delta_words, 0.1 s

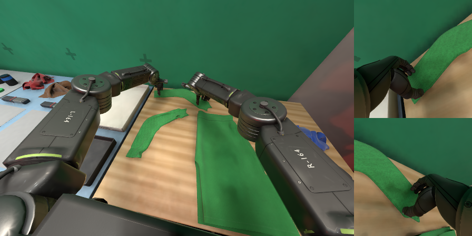R 141 460 547, 0 100 0, 62 0 78, 46, tips 12 10 104, 18 68 105, 3 68 105, -11 68 102, -24 70 92. L -109 459 643, 0 100 0, -13 0 -99, 45, tips 13 -10 104, 17 -68 105, 4 -68 105, -11 -69 102, -23 -70 92. Base. Head 12 48. Camera 640, 0 75 67, 100 0 0

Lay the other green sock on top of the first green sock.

R down 8 away 2 close 1t500499499m500500500r499500501l500500500 L left 1 down 8 away 2 tipaway 0i500500500r500500500l500500500 B500500500
